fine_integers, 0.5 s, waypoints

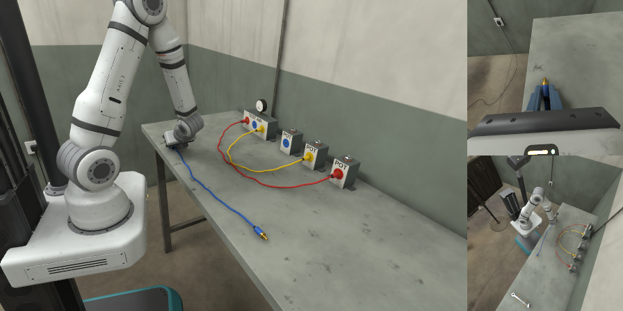R 273 352 17, -26 70 -67, 94 34 -1, 16. Base. Camera 242 -630 494, 25 85 -47, 97 -26 5
27289,35169,1728,-13786,-19449,-6008,1557,0,0,0

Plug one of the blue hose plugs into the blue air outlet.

28643,35583,4304,-14286,-19454,-6705,6,-9,0,-1
